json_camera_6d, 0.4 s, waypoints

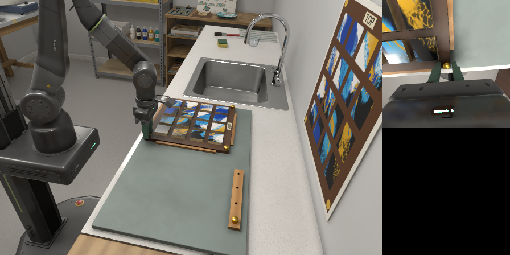R -159 19 992, -5 82 58, -20 56 -81, 27. Base. Camera 642, 5 -81 -58
{"arm": {"position": [-0.159, 0.019, 0.992], "rotation": [0.979, 0.153, -0.133, -0.196, 0.558, -0.806], "gripper": 0.027}, "base": [0.000, 0.000, 0.000]}

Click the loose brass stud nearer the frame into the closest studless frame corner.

{"arm": {"position": [-0.158, 0.006, 0.982], "rotation": [0.979, 0.153, -0.133, -0.197, 0.559, -0.805], "gripper": 0.000}, "base": [0.000, 0.000, 0.000]}
